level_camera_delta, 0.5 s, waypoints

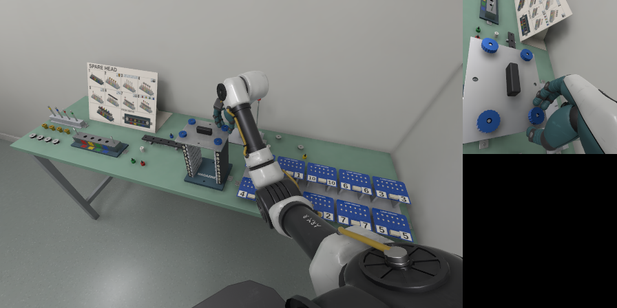R -21 472 599, 0 100 0, -64 0 77, 35, tips 15 22 124, 24 71 125, 6 72 125, -10 40 64, -22 40 56. Base. Head -28 45. Camera 713, 0 71 70, 100 0 0

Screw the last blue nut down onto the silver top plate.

R499499500500480500499t500500500i499499500m500499500r500500502l501500503 B500500500
